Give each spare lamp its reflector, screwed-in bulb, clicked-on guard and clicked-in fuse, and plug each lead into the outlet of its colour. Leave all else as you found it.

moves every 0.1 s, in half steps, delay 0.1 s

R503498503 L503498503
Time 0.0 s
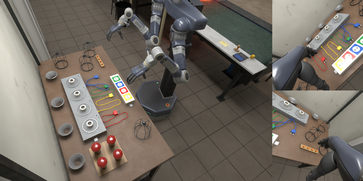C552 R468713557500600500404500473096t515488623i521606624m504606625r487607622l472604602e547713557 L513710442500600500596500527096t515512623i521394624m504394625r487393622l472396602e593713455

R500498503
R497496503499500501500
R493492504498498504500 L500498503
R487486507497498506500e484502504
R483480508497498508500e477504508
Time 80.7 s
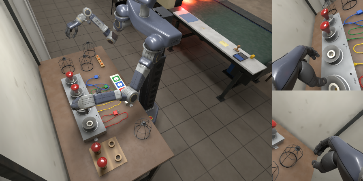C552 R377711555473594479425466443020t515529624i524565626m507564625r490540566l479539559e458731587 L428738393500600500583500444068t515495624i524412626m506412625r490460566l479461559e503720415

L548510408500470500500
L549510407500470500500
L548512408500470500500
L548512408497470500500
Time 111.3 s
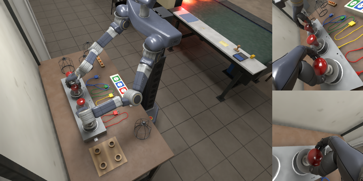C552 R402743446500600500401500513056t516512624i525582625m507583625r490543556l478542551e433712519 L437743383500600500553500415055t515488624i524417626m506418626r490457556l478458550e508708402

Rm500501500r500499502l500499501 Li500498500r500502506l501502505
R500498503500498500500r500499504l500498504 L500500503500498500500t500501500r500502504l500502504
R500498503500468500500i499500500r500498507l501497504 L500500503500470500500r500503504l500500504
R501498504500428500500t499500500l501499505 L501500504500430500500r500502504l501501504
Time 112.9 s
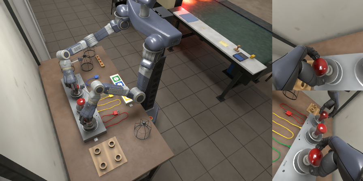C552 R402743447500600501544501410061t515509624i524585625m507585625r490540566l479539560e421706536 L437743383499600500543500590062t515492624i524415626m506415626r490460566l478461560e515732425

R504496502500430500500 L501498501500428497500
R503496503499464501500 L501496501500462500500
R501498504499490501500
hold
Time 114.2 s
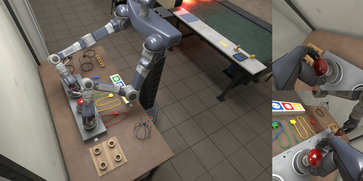C552 R402743446500600500582500442061t515509624i524585625m507585625r490540566l479539560e421695521 L437744383500600500494500600062t515492624i524415626m506415626r490460566l478461560e504728425

Rt500505500i500495500m499495500 L503500503t500495500i500504500m500505500
R503500503m500495500 Lt500495500m500505500
R503500503500506500500t500504500i500495500m500495500 L501500501500506500500t500496500i500504500m500505500
R501500501500534500500t500500499i500499500m500499500e493524537 L501500501500534500500t500501500i500505500m500501500
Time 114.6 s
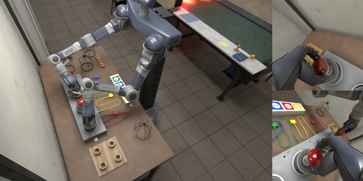C552 R402743446500600500581500442054t515512624i524581625m506581626r490540566l479539560e421695521 L437744383500600500495500600055t515488624i524418626m506419626r490460566l478461560e505728425

R500500503500562500500t501507499i500497499m500497499r500500499l500500499 L501500501500562500500i500505500
R503500506500580500500t502514499i499494500m500494499r500500497l500500497 L503498503500580500500t499499500i500501500m500501500e553518494
R503498503500592500500t502518498i499492499m500492498l501500497 L501498504500592500500t500491499i499502499m500505499r500500499l501500499
R503498503500596500500t502516498i499491499r500500497e511544564 L503498503499596501500t500485498i499506499m500507498r500500497l501500497
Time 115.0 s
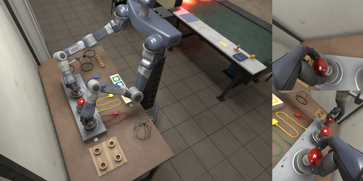C552 R402744446500600501544501410051t514514624i524581625m506581625r490540564l479539558e421704534 L437744383501600501543499590054t516489624i524420626m506420626r490460566l478461560e513731425

R504498502500596500500t502517498i499489499m500490498r500500497l501501498 L501498501499596501500t500481498i499509499m500509498
R504498502499596499500l501500498 L501496501500596500500t500483498r500500497l501500497
R501498501499596499500t503517498r500500497l500500498 L501496501500594500500t500482498i499510499m500510498r500500497l501500497
R501498501500596500500l500500498 L501496501500596503500r500500497
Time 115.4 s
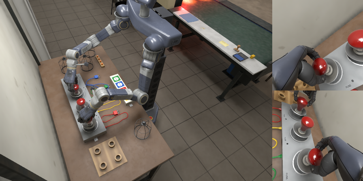C552 R402744446500600500473500404051t514514624i524580625m506580625r490540561l479540555e424713545 L437744383501600500592499539051t516487624i524421625m506421625r490460563l479461556e521732422

R503498503501596501500r500501497l500500498 L501496501501598501500r500500497l500500498
R501498501501598501500 L501496501500598500500r500500497l500500498
R501496501500600500500r500501498l500501498e512492431 L501496501500600500500
R501496501500600500500 L503496503501600501500r500499498l500499498
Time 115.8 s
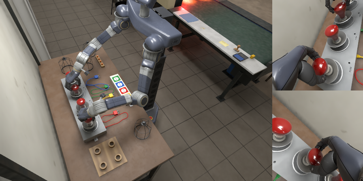C552 R402744446501600500416501446051t515514624i524580625m506580625r490541558l479540553e428716538 L437744383501600500594499467051t516487624i524421625m506421625r490460559l479461553e519724412

R501496501501600501500 L503496503501600501500
R501496501501586501500r500501499l500501499 L500496503499584501500
R503496503501546501500 L500494503500546500500t499482498r499499499l500499499
R501496504501514501500
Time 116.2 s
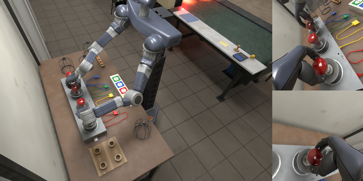C552 R402744446500600500400500509051t514514624i524580625m506579625r490542557l478541551e432713521 L437744383500600500555500416051t517487625i524420626m506421626r490459557l479460552e509710403

Rt504519497r499501499
Lt497483497r500498499l500499499
hold
hold
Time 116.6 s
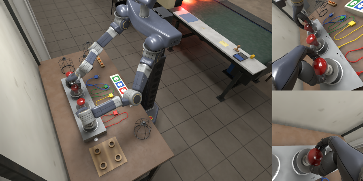C552 R402744446500600500401500511051t516514624i524580626m506579625r490543556l478541551e433713520 L437744383500600500553500415051t517487625i524420626m506421626r490458556l478459551e508708402

R500494503
R500492503
hold
hold
R501498504500500500500
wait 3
Rt501513498i499493499m500494498 Lt498488498i500507499m500507498
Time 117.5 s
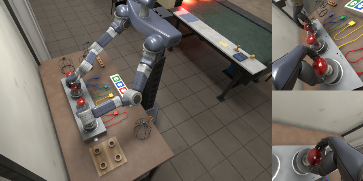C552 R402744446501600500401501511051t516513624i524580625m506579625r490543556l478541551e433713520 L437744383500600500553500415052t516487624i524420626m506420626r490457556l478458550e508708402

Rt500504500i500498500m500498500 Lt499496500i500502500m500502500
Rt500499500i500501500m500501500 Lt500501500i500499500m500499500
Rt500498500i500502500m500502500 Lt500502500i500498500m500498500
Rt500497500i500504500m500504500 Lt500503500i499497500m500497500
Rt500497500i500504500m500504500 Lt500504500i499496500m500496500
Rt500497500r500500501 Li500497500r500500501l500500501
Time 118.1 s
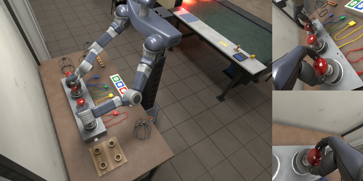C552 R402744447500600500401500511058t516510625i524583626m506582626r490543556l478541551e433713520 L437744383500600500553500415058t516490624i524417626m506417626r490457556l478458550e507708402

R501500501t500499500m500502500r500499502l500499501 Lt499501500i500499500r500502504l500502504
R501498501500490500500t499500500r500498506l501498505 L501500504500490500500r500501503l501503504
R501496501499454501500i499500500r500499504l500499504 L501500504500454500500r500502506l500501504
R500496503499420501500l501499506 L503500503499418499500r500500504l500500502
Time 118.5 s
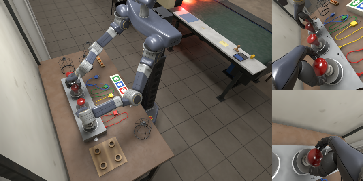C552 R402743446500600501400500503061t516508625i524585626m506585626r490541560l478540554e432713520 L437744383500600500559500419062t515492624i524415626m506415626r490459559l478461554e508709403

R501496504499404499500r501498503e479516580 L504498504497404500500r500500504l500500502
R501496504499400499500r501498504l501499504 L501496504499402501500r500500502
R501498504500400500500r500499503l500500502 L500498503501402501500r500500502l501500502
R500500503500402500500l500500501 L500498503500402500500
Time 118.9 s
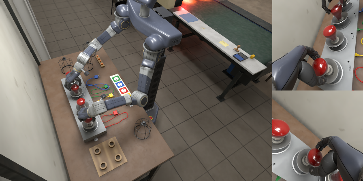C552 R402743446500600501423500436061t515509625i523585626m506585626r491539564l479539559e429717536 L437744383500600500598500479062t515492624i523415626m506415626r490459564l478461557e519724411

R499500501499402499500r500501501e478482538 L500498503500400500500r500500502l500500502
R499498501499402499500r500501501 L500498503500400500500r500501501
R500498503499402499500 L500498503500402500500l500500501
R500498503499400499500 L500498503500402500500
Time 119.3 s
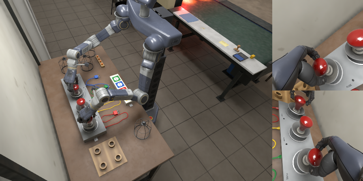C552 R402743447500600501487501401061t515509625i523585626m506585626r490540565l479539560e424713544 L437744383500600500586500552062t515492624i523415626m506415626r490460566l478461559e521732422

R501498501499400499500 L501500501499402499500
R501496499499402499500 L501500501500402497500e449484499
R503496500499410499500 L501498501501410499500
R501498501499418501500 L501498501500418500500
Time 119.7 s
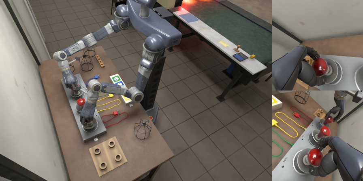C552 R402743447500600501550501414061t515509625i523585626m506585626r490540566l479539560e420704534 L437744383500600500537500593062t515492624i523415626m506415626r490460566l478460559e513732425

R503498503499442501500 L501498501499440499500
R503496503500474500500 L503498503499474499500
R503498503500494500500 L503498503
hold
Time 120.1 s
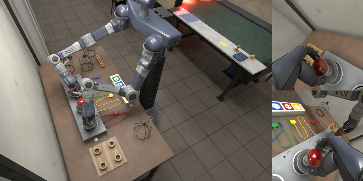C552 R402743446500600500582500443061t515509625i523585626m506585626r490540566l479539560e421694521 L437744383500600500494500600062t515492624i523415626m506415626r490460566l478460559e505728425

hold
hold
hold
R503502503
hold
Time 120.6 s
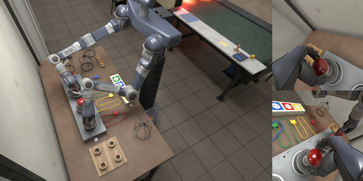C552 R402743446500600500582500442061t515509625i523585626m506585626r490540566l479539560e421694521 L437744383500600500495500600062t515492624i523415626m506415626r490460566l478460559e505728425

hold
Rm500499500 Lt500499500m500501500
R503500503t500505500i500495500m500495500 Lt500495500i500504500m500505500
R503502503 L501500501
Ri500496500m500495500 Lt500495500i500504500m500506500
R500500503500506500500t500499500i500495500m500499500 L501500501500504500500t500501500i500504500m500506500
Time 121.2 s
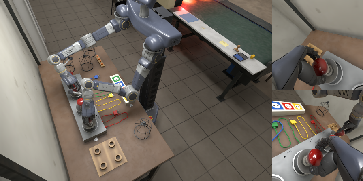C552 R402744446500600500582500442055t515512625i523582626m506582626r490540566l479539560e421695521 L437744383500600500495500600055t515488624i523418626m506418626r490460566l478460559e505728425

R500500503500534500500 L501500501500532500500i500505500m500501499
R501500504500562500500t500503500i500499500m500497499e491546572 L503500503500564500500i500505500
R501498504500580500500t500510499i499496499m500494498r500500499l500500498 L501500504500582500500i500501500m500502500
R501498504500594500500t501516498i499493499m500491498r500500497l501500497 L500498506500592500500t500492499i500503499m500506499r500500499
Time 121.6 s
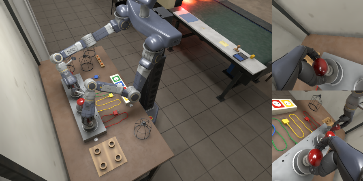C552 R402744446500600500566500425054t515511625i524580626m506581626r490540566l479539560e420700529 L437744382500600500519500598054t516490624i523422626m506420625r490460566l478460559e510731426

R500498503499598501500t502517498i499491499m500490498 L501498504500596500500t500486499i500507499m500508499r500500497l501500498e547506486
R500498503499596501500t502517498i499490499m499489498r500500497l501501497 L501498504500596500500t501482498i499510499m500511498
R501498504500596500500t501517498r500500497 L500498503501596501500r500500497l501500497
R501498504500596500500l500500498 L500498503501594501500m500511497r500500497
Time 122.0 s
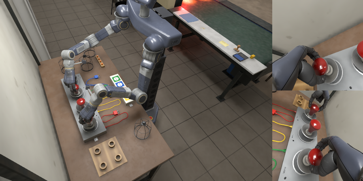C552 R402744446500600500500500400051t515514624i524580625m506580625r490540562l479539556e423711544 L437745383501600500578500562051t515487624i524422626m506421626r490460564l479460557e520733423

R500498503500596500500m500489498r500500497l500500498 L501498504500594500500r500500497l500500498
R501498504500596500500 L503498503500598500500r500500497l500500498
R501496504500598500500r500501497l500501498e513502447 L503496503501600501500
R500496503500600500500 L503496503501600501500t500483498m500509498r500499497l500499498
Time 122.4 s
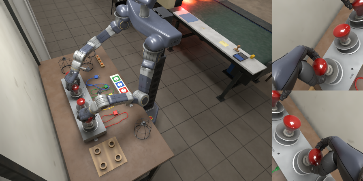C552 R402744446500600500434500425051t515514625i524580625m506580625r490540559l479540554e427716541 L437745383501600500600499494051t516488624i523422626m506422625r490460560l479460555e521727415

R501496504501600501500 L503496503500598500500
R501496504501600501500r499501499l500501499e517476413 L503496503500598500500
R501496504501584501500 L503496503500584500500m500510498r499499499l500499498
R501496504500546500500 L503494503500546500500
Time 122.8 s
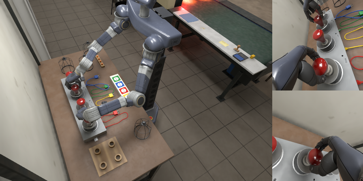C552 R402744446500600500400500491051t516514625i524579625m506580626r490541557l478541552e431714525 L437745383500600500569500428051t516487624i523422626m506421625r490459558l479459553e512713404

R501496504500514500500t499517497r500501499
Lt499484498r500499499
hold
Rt500511499i499494500m500494499 Lt499490499i500506499m500506499
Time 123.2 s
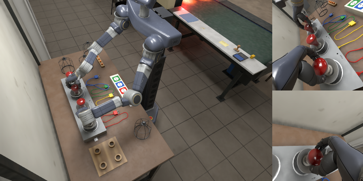C552 R402744446500600500401500512051t516514625i524579625m506580626r490542556l478541551e432712520 L437745383500600500553500415051t516487624i523422626m506421626r490459557l478458551e508708402

Rt500502500i500499500m500499500 Lt500498500i500501500m500501500r500500501
Rt500499500i500501500m500501500 Lt500501500i500499500m500499500r500501501
R503496506t500498500i500503500m500502500 Lt500503500i500498500m500498500
Rt500497500i500503500m500503500 Lt500504500i500497500m500497500
Rt500496500i500504500m500504500 Lt500504500i500495500m500496500r500500501l500501501
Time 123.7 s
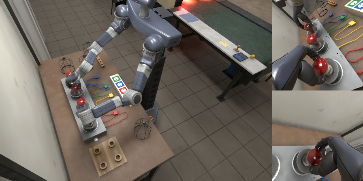C552 R402744446500600500401500511056t516511625i524582626m506582626r490542556l478541551e432712520 L437744383500600500553500415056t516489625i524419626m506418626r490459557l478458551e508708402

R501500501r500499501 Lt500502500r500501504
Rt500499500r500499502l500499504 Lt499500500l501502505
R500500503500484500500t499500500r500499506l500499503 L500500503500486500500i500500499m500500499l501501504
R500498503500446500500r500499505l501497504 L501500504499446501500r500499504
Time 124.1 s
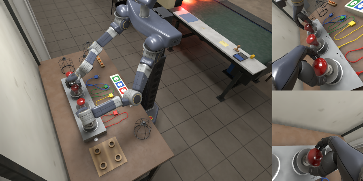C552 R402744446500600500400500510062t516508625i524585626m506585626r490541558l478541553e432712520 L437744383500600500554500416062t516492625i524415626m506415626r490460561l479460554e508708402

R500498503500414500500m500499500l501499504e478518576 L501500504499414501500l500500502
R501498504499402499500r500500502l501499504 L503496506500402500500r500500504
R501498504499402499500r500500502 L501496504500402500500r500500502l500500502
R501498501499402499500r500500502l500500502e484500565 L500498503500402500500
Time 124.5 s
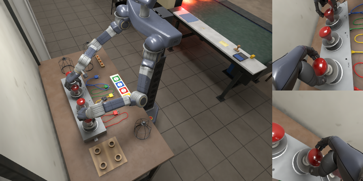C552 R402744446500600501414501449062t515508625i524585626m506585626r490540563l479539558e428715533 L437744383500600500594500465061t515492625i524415625m506415625r490459565l478461557e517721409

R501500501499402499500r500500502 L500500503500402500500r500500501l500500502
R500500503497404500500r500500502 L500500503500404500500
R500498503497404500500 L500498503500406500500e496522534
R499496501499406499500 L501498501500406500500l501500501
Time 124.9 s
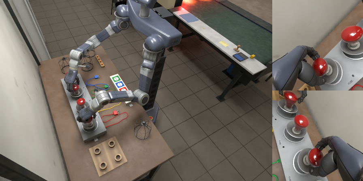C552 R402744447500600501471501404062t515508625i524585626m506585626r490540566l478539560e425714544 L437745383500600500593500537061t515492625i524415625m506415625r490459566l478461559e522731420

R499498501499406499500 L501498501500404500500
R501498501499402499500 L501500501499404499500
R503498500500402500500 L501498501499404499500
R503498500500410500500 L501498501500410500500
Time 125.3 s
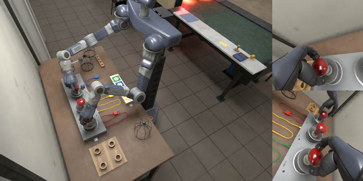C552 R402744447500600501534501406062t515508625i524585626m506585626r490540566l478539560e421707539 L437744383500600500553500585061t515492625i524415625m506415625r490459566l479461560e517733425

R501498501499418501500 L501500501501416499500e441470493
R501496501497442500500 L501498501500440497500
R504496502500474500500 L501496501499474499500
hold
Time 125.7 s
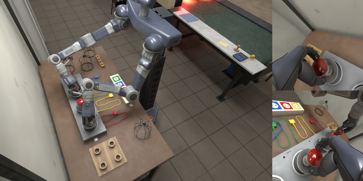C552 R402744446500600500581500442062t515508625i524585626m506585626r490540566l478539560e421695522 L437744383500600500495500600061t515492625i524415625m506415625r490459566l479461560e505728425

hold
hold
R500500503
Rt500504500i499496500m500494500 Lt500495500i500506500m500505500
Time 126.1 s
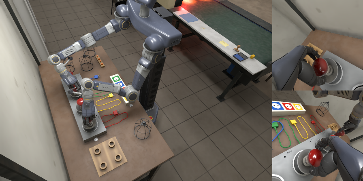C552 R402744446500600500582500442062t515508625i524585626m506585626r490540566l478539560e421694521 L437744383500600500494500600061t515492625i524415625m506415625r490459566l479461560e505728425

R501500501 L501500501
Rt500504500i500496500m500494500 L501502501i500506500m500505500
R501500504t500504500i500495500m500500499 Lt500501500i500500501m500505500
R501500504500508500500t500499500i500495500 L503500503500508500500t500495500i500502500m500502500r500500499l500500499
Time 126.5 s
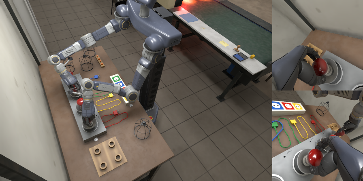C552 R402744446500600501582500442055t515511625i524581626m506581626r490540566l478539560e421694521 L437744383500600500494500600054t515489625i524420625m506420625r490459566l479461560e505728425

R500502503500536500500t500501500i500499500m500497499 L501500504500536500500t500488499i499505500m500504499r500500497l500500497
R501500504500566500500t501508499i499497499m500494499r500500499l500500499e489548576 L501500504500566500500t501481498i499509499m500506499
R501498504499584501500t501515498i499493499m500491498r500500497l501500497 L501500501500582500500m500507499r500500497l501500497
R501498504499592501500t501517498i499491499m500490498 L501500501500592500500t500482497i499510498m500509498r500500497
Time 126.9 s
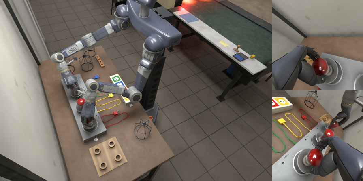C552 R402744446500600501558501418052t514513624i524581625m506581625r490540565l478539559e420700530 L437745383500600500529500596052t516487625i524420625m506420625r490459564l479461557e510731425

R501498504499596499500t502515498i499490499r500500497l501501497 L501500501500596500500i499510499r500500497l501500498
R501498501499598499500t502516498i499489499m500488498r500500497l501501497 L501498501500596500500r500500497l500500498e537498481
R501498501500596500500 L501498501500596500500
R501498504500596500500r500500497l500500498 L501498501501594501500r500499497l500500498
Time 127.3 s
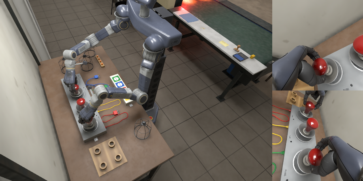C552 R402744446500600501489501401051t514514624i524580625m507580625r490540561l479540555e422711544 L437745383501600500585499553051t516487624i523421625m506421625r490460560l479460554e520733423

R501498504500596500500 L501498501501594501500
R503498503501598501500r500501497l500500498 L501498501500598500500
R503498503501600501500e511500445 L503498503500600500500r499499498l500499499
R501496504501600501500 L501498501500600500500
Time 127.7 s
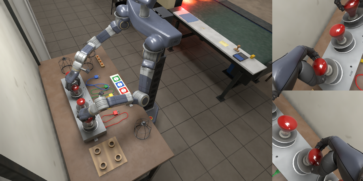C552 R402745446501600500426501433051t515514624i524580625m507580625r490541558l479540553e426715541 L437745383500600500599500483051t516487624i523421625m506421625r490459558l479460553e521727414

R501496504501600501500r499501498l500501499 L501498501500600500500
R501496504501600501500 L501498501500600500500t498481498r500499499l500499499
R503496503501580501500e518476426 L501496501500580500500
R503496503501540501500r500502499l500501499 L501496504500540500500
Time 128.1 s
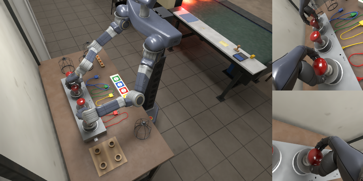C552 R402745446500600500400500501051t516513624i524580626m507579625r490542556l478541552e430713525 L437745383500600500562501421051t516487624i524421626m506421625r490458556l478459551e512713404

R501496504500512500500 L501496504499512499500
hold
hold
R503496503t500510499i499495500m499494499 Lt499490499i500506499m500505499
